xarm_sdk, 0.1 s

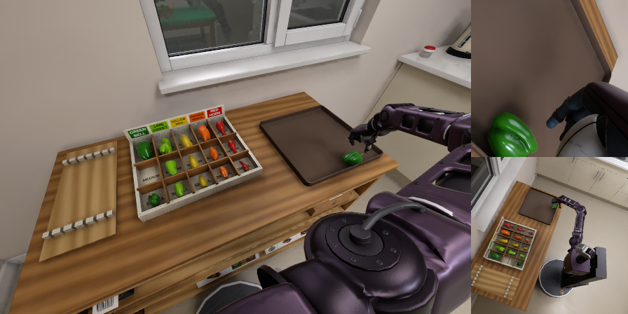R 245 -701 95, -30 -26 -92, 94 -22 -24, 28, tips 13 11 104, 12 68 105, 5 36 62, -8 34 55, -18 33 50. Base. Head -34 49. Camera 114 -48 582, 54 -37 -75, -56 -83 0
arm.set_servo_cartesian([245.2, -701.3, 94.6, -165.3, 18.2, 81.3])
arm.set_gripper_position(298)
arm.move_thumb(12.6, 11.1, 104.5)
arm.move_index(12.2, 67.7, 105.5)
arm.move_middle(5.1, 36.3, 62.0)
arm.move_ring(-8.3, 34.2, 55.0)
arm.move_little(-18.0, 33.1, 50.1)
base.move(0.0, 0.0, 0.0)
head.move(-34.4, 48.8)

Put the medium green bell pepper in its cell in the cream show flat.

arm.set_servo_cartesian([244.7, -702.7, 89.9, -165.3, 18.2, 80.3])
arm.set_gripper_position(407)
arm.move_thumb(12.6, 0.1, 104.5)
arm.move_index(12.2, 78.7, 105.5)
arm.move_middle(5.2, 36.3, 62.1)
arm.move_ring(-8.4, 34.4, 55.4)
arm.move_little(-17.8, 33.1, 50.2)
base.move(-0.1, -0.2, 0.0)
